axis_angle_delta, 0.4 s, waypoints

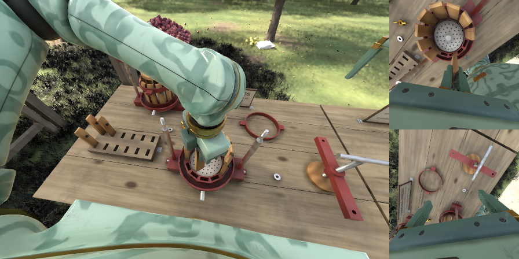R 471 -384 1172, 0 0 -100, -83 -56 0, 110. L 293 17 1049, 0 2 -100, -82 -58 -1, 11. Base. Head 9 54. Camera 137 11 1368, 58 9 -81, 15 -99 0

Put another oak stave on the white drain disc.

right position: 0.0 0.0 0.0; rotation: 0.59 0.79 -0.17 0.3
left position: -0.2 -5.7 -4.3; rotation: -0.18 -0.02 -0.98 4.9; gripper: 0.0
base: 0.0 0.0 0.0
head: -0.1 0.0
